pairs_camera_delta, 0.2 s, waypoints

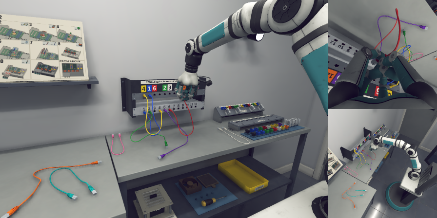R 108 -50 874, -12 86 50, -99 -5 -14, 6, tips 0 -4 139, -15 4 114, 6 10 138, -7 15 140, 21 7 89. Base. Camera 1308, 2 -96 -27

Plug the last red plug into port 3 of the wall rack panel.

position x=-43 y=-16 z=+0 rotation rx=+2.1 ry=-13.5 rz=-6.1 grip=-6 thumb thumb_x=+0 thumb_y=+17 thumb_z=-16 index index_x=-4 index_y=+1 index_z=-8 middle middle_x=-5 middle_y=-11 middle_z=-8 ring ring_x=+3 ring_y=-14 ring_z=-7 little little_x=-1 little_y=+0 little_z=+5 | base forward=+0 left=+0 turn_left=+0.0
